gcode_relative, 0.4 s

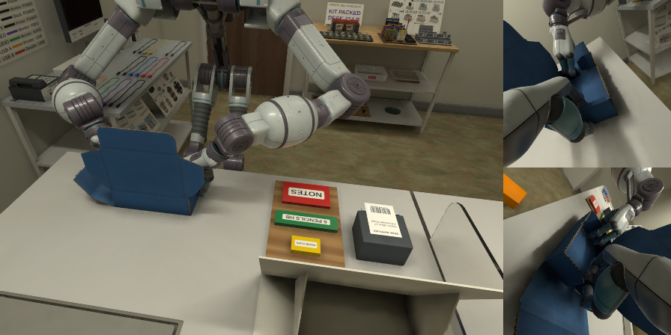R 700 -112 35, 45 -1 -89, 4 100 1, 0, tips 26 45 133, 30 63 135, 9 55 79. L 657 99 24, 1 -1 -100, -19 98 -1, 14, tips 22 -42 152, 31 -74 154, 6 -79 154. Base. Camera 1352 363 681, -79 -11 -61, -16 99 3

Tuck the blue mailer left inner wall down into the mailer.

T1 G91 G1 X0.0 Y0.0 Z0.0 A0.0 B0.0 C0.0 S0.2
T2 G91 G1 X0.0 Y0.0 Z0.0 A0.0 B0.0 C0.0 S18.9
T2 M100 (thumb) 0.5 4.4 -0.2
T2 M100 (index) 0.1 -5.6 0.4
T2 M100 (middle) 0.0 -5.0 0.3
